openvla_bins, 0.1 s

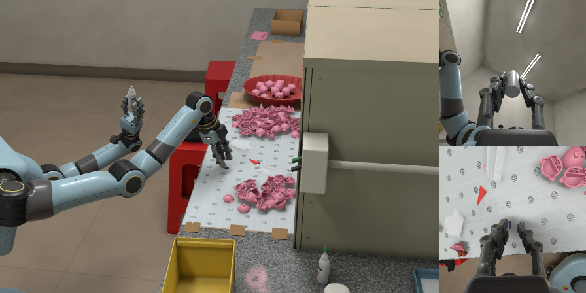R 14 47 2028, 33 78 54, -32 63 -71, 20. L -299 -158 2113, 13 -62 -78, -84 -49 24, 26. Camera 1809, -1 -88 -48

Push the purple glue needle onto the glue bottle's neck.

128 128 128 128 128 128 49 128 128 128 128 128 128 1
